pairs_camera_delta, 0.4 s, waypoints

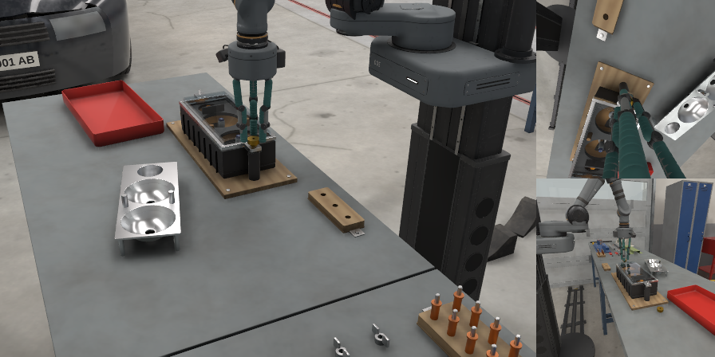R -32 -98 1313, 0 88 47, 0 47 -88, 31. Base. Camera 667, 0 -88 -48

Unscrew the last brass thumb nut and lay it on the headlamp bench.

position x=+0 y=-2 z=+0 rotation rx=-0.1 ry=+42.4 rz=+22.7 grip=+6 | base forward=+0 left=+0 turn_left=+0.0
